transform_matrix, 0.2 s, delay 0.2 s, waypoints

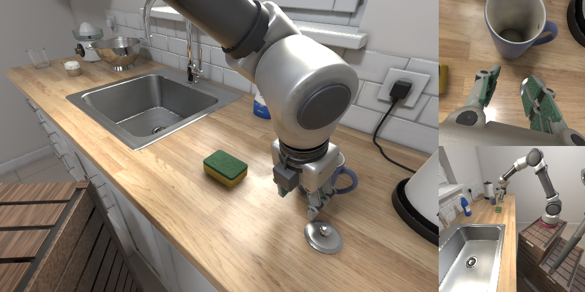R 878 74 973, 28 20 -94, 57 -82 0, 52. Camera 708 -200 1297, 4 80 -60, 100 -5 0
matrix: 0.772 0.570 0.281 0.878 0.534 -0.821 0.200 0.074 0.344 -0.005 -0.939 0.973; gripper: 0.052

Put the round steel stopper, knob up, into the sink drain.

matrix: 0.772 0.570 0.281 0.885 0.534 -0.822 0.200 0.063 0.345 -0.005 -0.939 0.979
